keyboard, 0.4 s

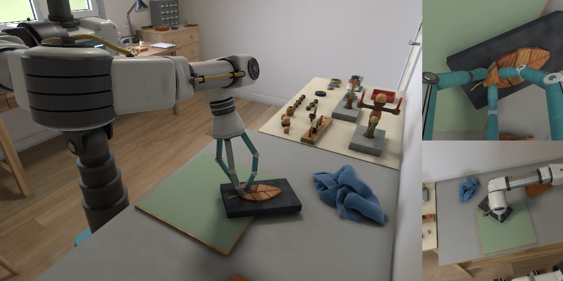R 80 464 565, 24 95 -22, 71 -33 -63, 17, tips 0 -14 199, 13 8 199, -13 8 200. Camera 515, 0 50 87, 100 0 0

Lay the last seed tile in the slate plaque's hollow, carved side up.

> f2 x15
